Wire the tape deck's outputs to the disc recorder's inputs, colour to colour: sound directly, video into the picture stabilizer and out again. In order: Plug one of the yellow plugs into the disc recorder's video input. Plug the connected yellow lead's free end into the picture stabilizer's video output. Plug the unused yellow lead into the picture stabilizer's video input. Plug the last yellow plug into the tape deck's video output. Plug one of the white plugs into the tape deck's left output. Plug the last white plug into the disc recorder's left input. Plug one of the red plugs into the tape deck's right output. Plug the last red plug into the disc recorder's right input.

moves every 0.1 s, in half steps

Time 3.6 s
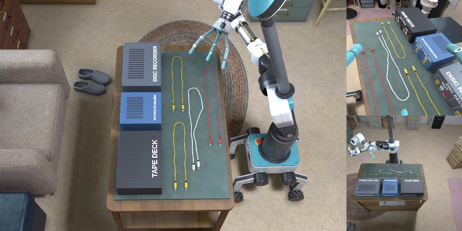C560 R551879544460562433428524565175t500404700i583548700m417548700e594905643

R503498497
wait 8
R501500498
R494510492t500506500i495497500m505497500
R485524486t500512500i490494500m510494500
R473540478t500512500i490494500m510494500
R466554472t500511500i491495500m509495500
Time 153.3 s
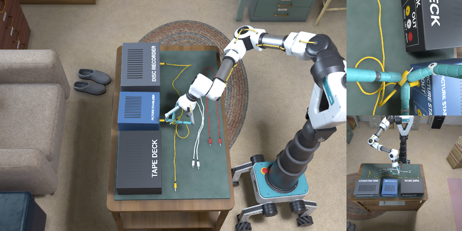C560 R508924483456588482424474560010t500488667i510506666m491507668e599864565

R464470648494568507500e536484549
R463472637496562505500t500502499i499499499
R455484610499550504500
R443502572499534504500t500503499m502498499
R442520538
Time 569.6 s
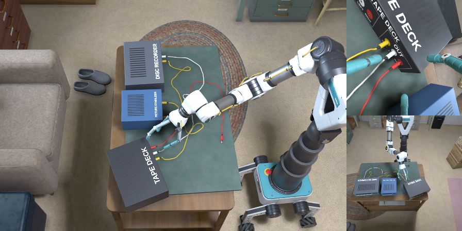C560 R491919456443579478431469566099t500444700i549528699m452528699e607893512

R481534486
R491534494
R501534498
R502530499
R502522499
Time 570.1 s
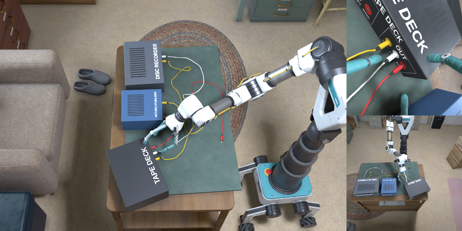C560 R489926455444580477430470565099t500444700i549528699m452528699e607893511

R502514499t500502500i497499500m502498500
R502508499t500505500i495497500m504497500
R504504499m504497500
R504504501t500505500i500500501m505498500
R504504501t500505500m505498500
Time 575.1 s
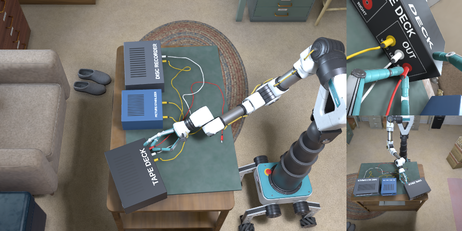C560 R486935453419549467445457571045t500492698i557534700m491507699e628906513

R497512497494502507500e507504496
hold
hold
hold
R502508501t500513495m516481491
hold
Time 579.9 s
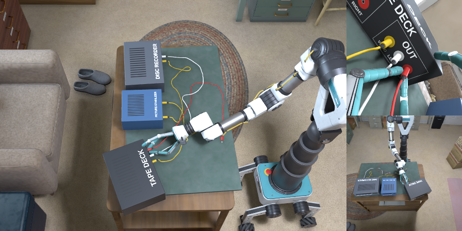C560 R482937451413536465451455575048t500490698i560536699m489506698e631908506

Rt500498500i499500501m498502500
Rt500498500
hold
Rt500499500
Rt500492501i499499500m495503501
Rt500483501i498498500m489506501
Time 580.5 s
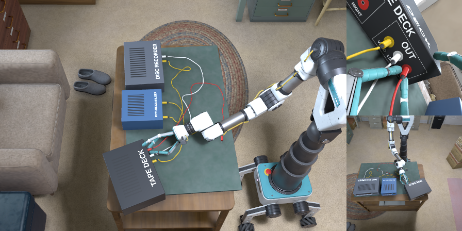C560 R483936451413536465451456575052t500486698i559535699m486508698e631908506

R506496500t500478501i497497500m488507501
R510496501t500481500
R516496500t500485501m497502500
R520494501t500489501
R526490505i498499500
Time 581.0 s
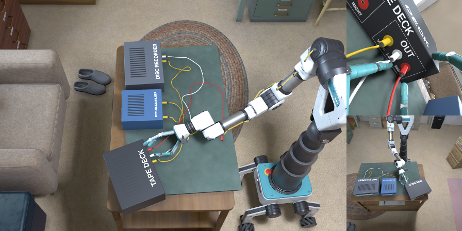C560 R484936452413536465451456575073t500466699i557533699m475514699e632908507

R529484508t500495501
R527472507502500494500t500497501
R523458506505500489500t500500501i498499500
R518440503507500483500t500502501i497498500
R518430501510500478500t500504500i497498500e458480547
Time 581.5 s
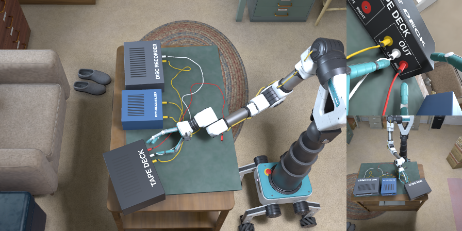C560 R488931454415541466449456574075t500460701i554531699m475514699e634909512

R526420497511500474500t500507499i497498500
R533418494512498470500t500508499i496498500
R539430488514498462500t500504499i496498500
R540428484515500459500i496498500
R543426481517500459500t500501500i496497500
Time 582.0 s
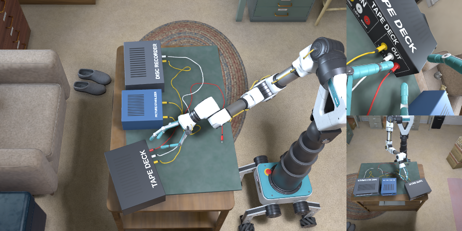C560 R495918453426561471441462571064t500470699i548528699m475515699e623903516

R540432482516500463500i496497500
R533444486513500468500i496497500e436460476
R525460490511500476500i496498500
R516474494506500485500i496498500
Ri496498500
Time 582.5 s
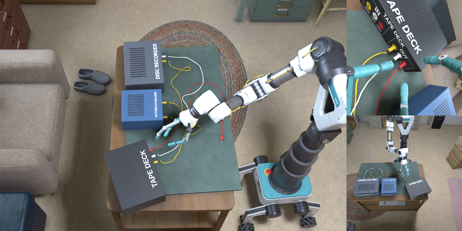C560 R501908451440577477434469568059t500470700i542524699m475515699e611897512

R505494497i496498500
Ri496498500
Ri496498500
Ri496498500
Ri496498500
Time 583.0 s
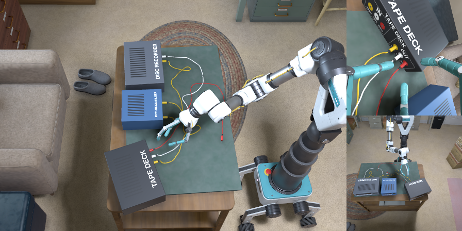C560 R502908450441577477433470568055t500470700i536521699m475515699e611896511

Ri496498500
Rt500497501i500500501m497502501
Rt500481504i513507504m483510504
Rt500463504i532518504m463522505
Rt500448500i540523500m452528500
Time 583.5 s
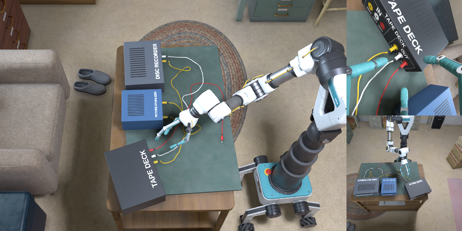C560 R502908450441577477433470568094t500448704i550529704m455526704e611896511

Rt500461497i534520496m461522496
Rt500474496m479512495
Rt500490497m493504497
hold
hold
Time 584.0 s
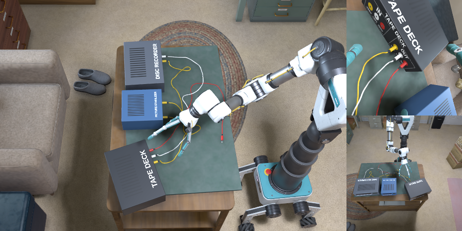C560 R502908450441577477433470568175t500404700i583548700m417548700e611896511

R514500504502496499500t500505500i495497500m505497500
R526502509502490499500t500511500i491494500m510494500
R539506515503486497500t500512500i491494500m510494500
R547508519503482497500t500512500i491495500m510494500
R551508520505482497500t500512500i491495499m510494500
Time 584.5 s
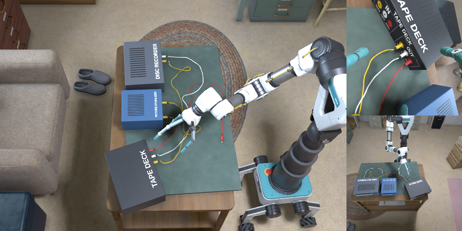C560 R507909452444579474429470563151t500419700i572541700m429541700e613898515

R554510521505480497500t500512500i491495499m510494500
R554508521505480497500t500512500i491495500m510494500
R554510521505480497500t500512500i489494500m510494500
R552508522505480495500t500512500i489494500m510494500
R554510521505480495500t500512500i490494500m510494500
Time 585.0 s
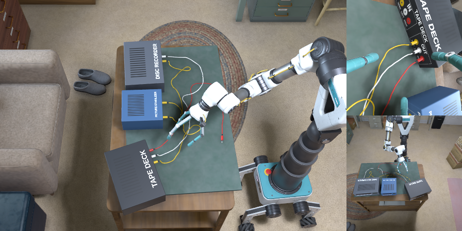C560 R518912457449581469420469551111t500440700i555532699m446531700e619900523

R554510521505480495500t500512500i490494500m510494500
R554510521505480497500t500512500i490494500m510494500
R552510522505480497500t500512495i490494500m510494500e524500548
R552508521505482495500t500512484i490494494m511494491e522498548
R552510521505482495500t500512473i490494485m511494481
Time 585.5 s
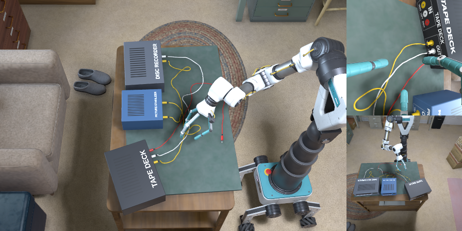C560 R529914461456583466413469539071t500461692i538522698m463521697e624901532

R552510521505480495500t500511475i490494474m510495470
R554510521505480497500t500511486i490495476m509495478
R554510521505480495500t500510496i491495485m508495489
R554510521505480495500t500506499i492495494m508495497
R552510521505480495500t500506499m505497499
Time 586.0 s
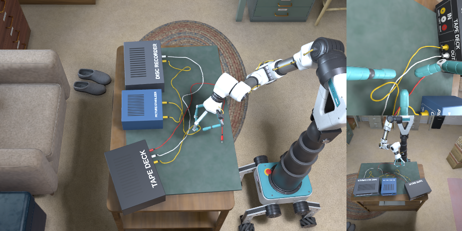C560 R539916465462585463408471527036t500478668i522513668m478512668e629900541

R552510521504480495500i495497500m505498500
R552508521503480497500t500501500i499500500m501500500
R552510521505480497500t500502499i496498499m504498499
R552510521505482497500t500501500i498499500m501499500
R553510519505482495500t500502499i497499499m502498499
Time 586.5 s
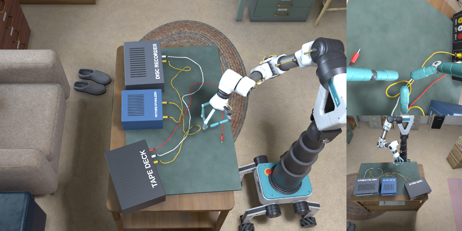C560 R551919470470587461405472511022t500483667i515509667m485509667e635899549

R552510521505480495500t500499501i500500501m500500501
R552510521505480495500t500500501
R552510521505480497500
R552510521505480497500
R553512519505480497500
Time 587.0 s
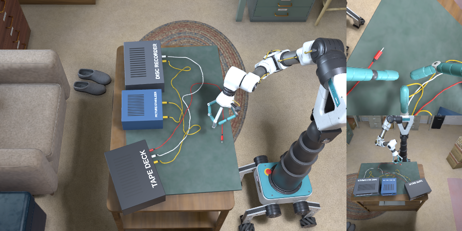C560 R562922474478589461403475497022t500483668i515509668m485509668e641897556

R549512518505480495500
R545516516505482495500
R538518514505482495500
R530522510503482497500
R521520506503486497500
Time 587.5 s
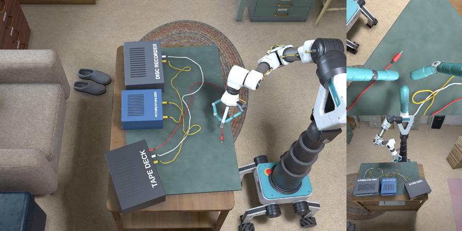C560 R571926478485591461404478484022t500483668i515509668m485509668e645894562

R514516504502490499500
R510512501502492499500
R506512500502492499500
R506512500
R504512499502494499500
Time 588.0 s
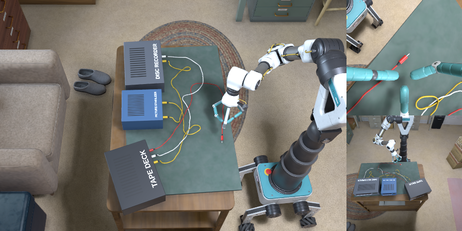C560 R573929479489592462405479478022t500483668i515509668m485509668e645893564

R502512499502494499500
R502514499
R501514498502494501500
R501514498500494500500
R501512498502494501500
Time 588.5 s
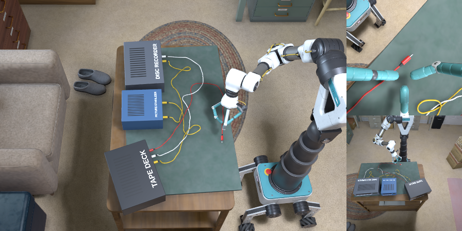C560 R573932479491592462406480473022t500483668i515509668m485509668e645893564

R501514498502494499500
R501514498502494499500
R503514497501494498500
R502514499501494498500
R502512499
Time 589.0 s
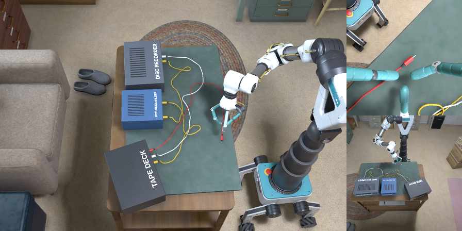C560 R573936479494593463407481469022t500483668i515509668m485509668e644893563

R501508498502496501500
hold
hold
hold
R502510486
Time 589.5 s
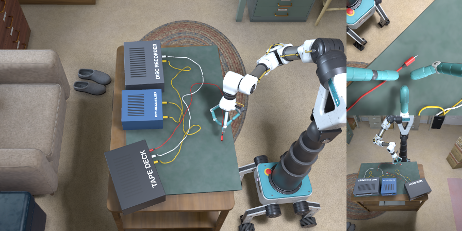C560 R573937479494593463407481467022t500483668i515509668m485509668e644893563

R502524471500498500500
R501540457500496500500
R499550452500494500500
R501550459
R499546473
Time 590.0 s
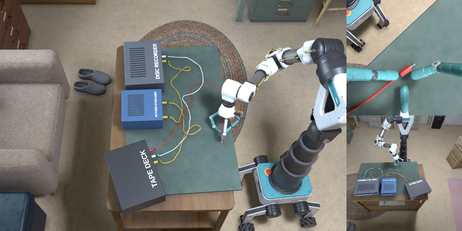C560 R573945472496593463408482465022t500483668i515509668m485509668e643897558

R502540486
R502534494
R503526497t500503498i496498498m503498498
R502516494t500502500i498499500m502499500
R504514495t500504500i497498501m504498500
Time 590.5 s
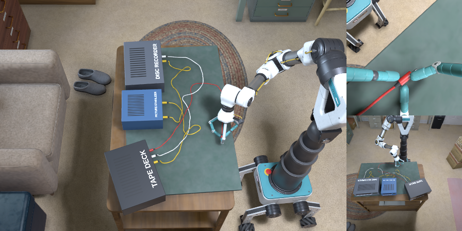C560 R572950470495593463408481465018t500485666i514509665m487508666e644898556

R504512495t500503501m503498501
hold
Rt500499501
Ri498498503m499500501
Rt500501500i501500502m501499500
Rt500504499i498498501m504498499
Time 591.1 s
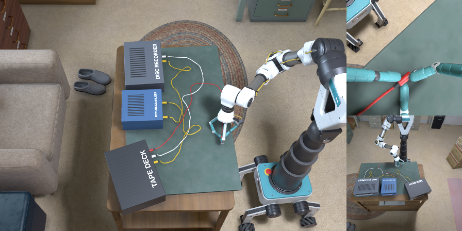C560 R572951469495593463408481465015t500487667i514509665m489506667e644898555

Rt500506497i495496499m507496497
Rt500506496i493495498m508495496
Rt500506497i494496500
Ri497499503
Ri500501505m506494497
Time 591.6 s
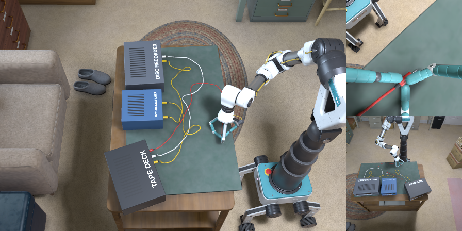C560 R572951470495593463408481465008t500490665i508505660m491507666e644898555

R503500497t500504498i502502505m505494497
R503482497i503502506
R503462497m504494497
R502440501t500503499i503502505
R497432512500504500500t500501500i502502502m503495498
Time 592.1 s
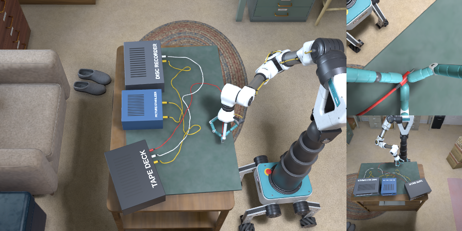C560 R572947469495593463408481465010t500490666i511507666m490506667e642898556

R489434526500508500500
R476448549499514502500
R463460575498522501500t500501500i501500500m503497498e516478540
R452470599497530503500
R444476615497534503500
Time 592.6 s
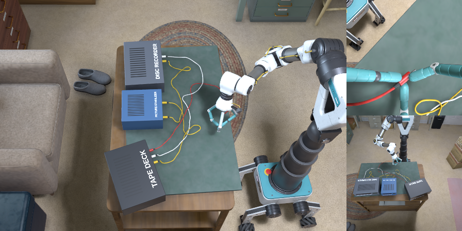C560 R568937478491592463406480473013t500488667i512508667m490506667e643894562

R438478622497536503500i500499499m503498498
R437478626497538503500
R435478625497538503500
R437478626499538504500
R437478624498538506500
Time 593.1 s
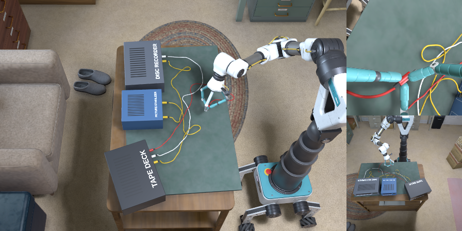C560 R554933504480591464402478499012t500488667i512507666m490506667e648888571

R437478626498540506500e514482525
R437478626498540506500e509486519
R437478626499540504500
R437478624497538503500
R435478623497538503500
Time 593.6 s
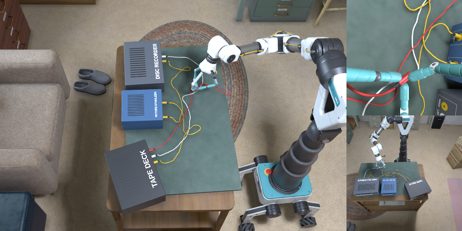C560 R539928533468590470407476528012t500488667i512507666m490506667e649884576

R435478623496538505500
R435478623499538504500
R435476623499538504500
R435476623499540504500
R435476623498540506500
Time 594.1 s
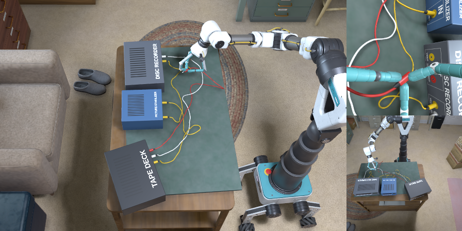C560 R524924559459588478419475552012t500488667i512507666m490506667e644881577

R437478624498538506500
R437478624498538506500
R435478623499538504500
R439478616497538503500
R444478607499534504500
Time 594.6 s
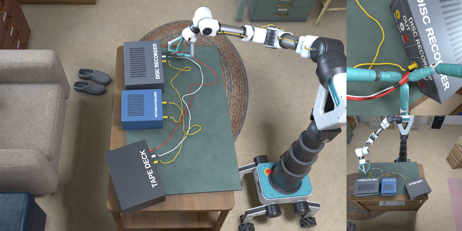C560 R511921585452587488436474572012t500488667i512507666m490506667e634877577

R452480593499530504500
R461482576499524504500
R473488555499518502500
hold
R495494511
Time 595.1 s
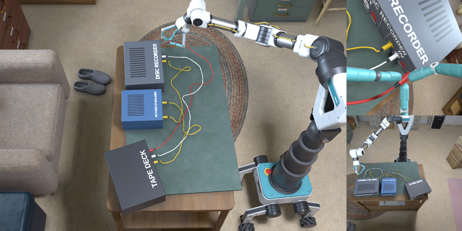C560 R502918601449586495449475582012t500488667i512507666m490506667e626872576

hold
R502496499502502501500
hold
hold
hold
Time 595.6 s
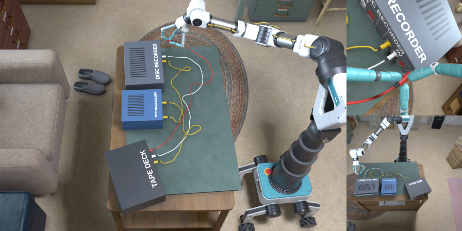C560 R502918601449586496450474583012t500488667i512507666m490506667e626872575

hold
hold
R503494497
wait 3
R488502497
R472508496
R452518493
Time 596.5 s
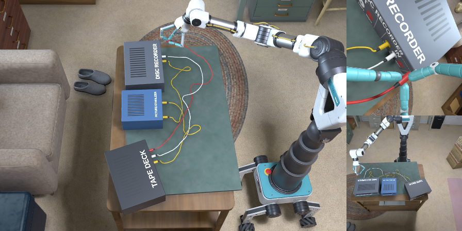C560 R500919601449586496450474583012t500488667i512507666m490506667e624872574

R444522493500498500500
R452524495
R468522495
R484522498
R495522496
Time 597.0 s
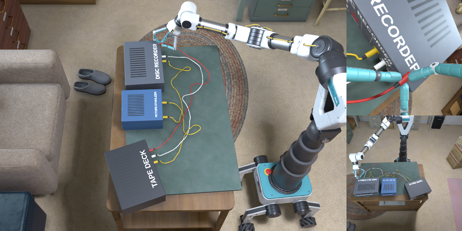C560 R491924601449586495449474582012t500488667i512507666m490506667e614869569

R499514498
hold
Ri501501501
Ri500500501
Rt500502499i499500500m503497498
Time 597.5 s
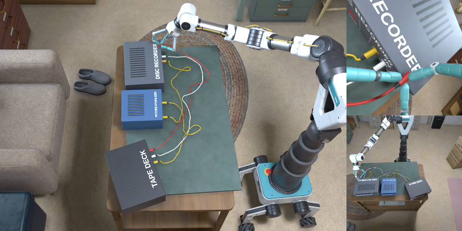C560 R491926601449586496449474582012t500488667i513507666m490506667e613870568

Ri498499500
Rt500503498i498499499m504496497
Ri497498499m505496497
hold
Ri499499500
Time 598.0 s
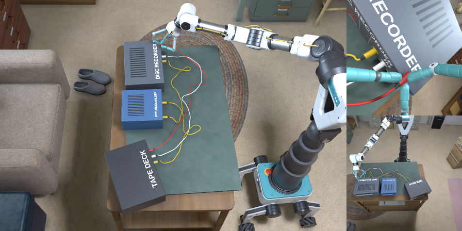C560 R491926601449586496449474582010t500489666i511506664m490506666e613870568

Ri500500501m504495497
hold
R505500497499500502500m504496497
R505504497498500514500t500501500i500500501m501499499
R507508496496500530500t500499500i501500500m499500500
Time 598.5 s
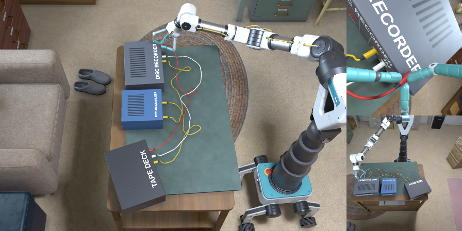C560 R490926601447585495450473582010t500489666i511506664m490507666e614870568

R507510496495500540500m499500500
R509512498495500542500t500498500i502501500m498501500
R507510498497500534500
R506506500497500526500i501501503m500499500
R505502497499500518500t500504499i497498502m504496499
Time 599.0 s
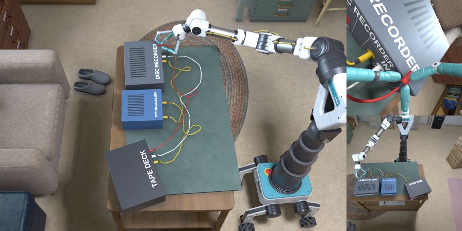C560 R490926601428569494458464583016t500487666i514508664m489508666e628880570

R505500497498500514500t500504499i496498501
R503500497499500510500m503498499
Ri496497499
Ri495497498m503498498
Rt500503498i494497498m504497498
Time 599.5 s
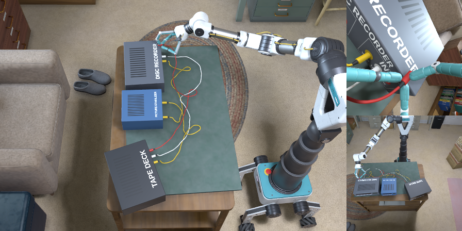C560 R490926601424564493460461583013t500489666i514508666m491506666e631882569

R505490497499500504500t500504498i494496498
R509478498499500510500i493496497m505497497
R521472499498500514500t500505497m506497496
R537474500499500520500t500507497i493496498m508495496
R562492502497500526500t500506497i496498499m507495497
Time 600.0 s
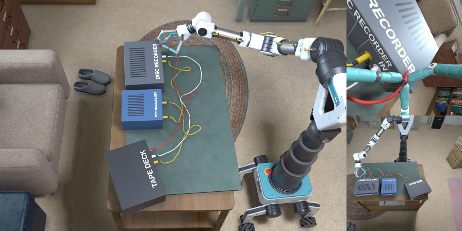C560 R491923601421560493462460584009t500490666i510506664m492506665e636884570

R581514506497500532500
R571550507497500534500
R548582505497500532500
R522588504497500526500
R510576501499502518500
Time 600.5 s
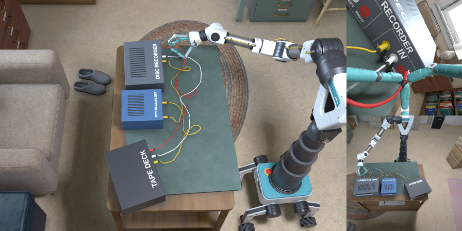C560 R502932601409540491472454584008t500490666i510506665m492506666e651893567

R504544501
Rt500506497i494497498m507495496
R503504497499500502500
hold
R503496497
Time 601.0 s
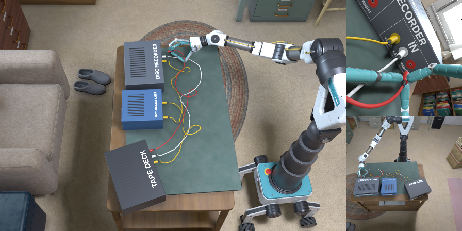C560 R502938602407536492475453585008t500490666i510506665m492506666e651894565

hold
hold
R490496497501500502500
R480498497500502506500
R472500495500504508500
R472500495498504508500
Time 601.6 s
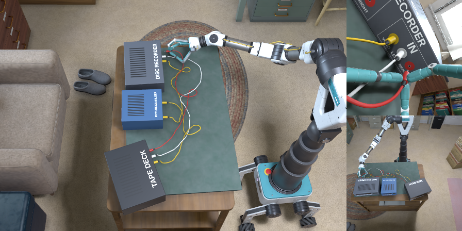C560 R500938602406534493476453585008t500490666i510506665m492506666e648894564

R480498497
R490496497499502504500
hold
hold
hold
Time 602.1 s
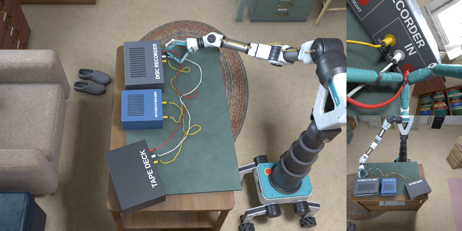C560 R497938602405531494479453586008t500490666i510506665m492506666e645894563

hold
R501496498
R499498498
R497498497
R495496496
hold
R495494496
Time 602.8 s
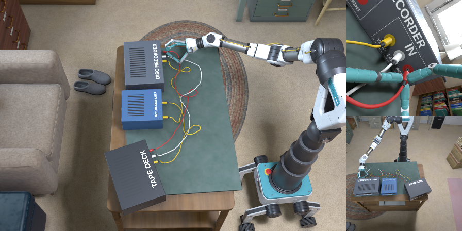C560 R496938602405531494479453586008t500490666i510506665m492506666e644894562

R495496496
R495496496
R497496497
Rt500507497i493496497m509494495
Rt500508496i492495496m510493494
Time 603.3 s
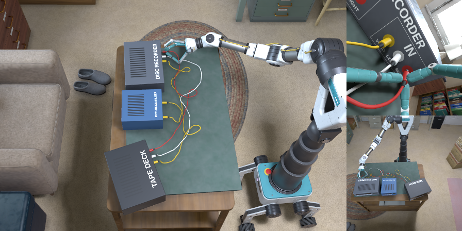C560 R495938602405531493479453586007t500491666i510506665m492506666e643894562

Rt500509495i491495495m511493493
hold
hold
R499498496
R497498495
